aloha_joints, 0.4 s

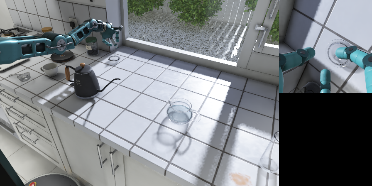R joints -50 67 32 -19 -30 -159, 590 573 131, 37 34 -86, -67 -55 -50, 40, tips 0 -29 152, 24 14 152, -25 14 152. Torso joints 670. Camera 472 -651 641, 18 78 -60, 97 -23 0
[-0.879, 1.166, 0.552, -0.326, -0.520, -2.774, 0.27, 0.000, -0.029, 0.152, 0.024, 0.014, 0.152, -0.025, 0.014, 0.152, 0.670]

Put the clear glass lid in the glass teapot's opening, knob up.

[-0.907, 1.223, 0.434, -0.368, -0.470, -2.753, 0.30, 0.000, -0.030, 0.152, 0.025, 0.015, 0.152, -0.027, 0.015, 0.152, 0.670]
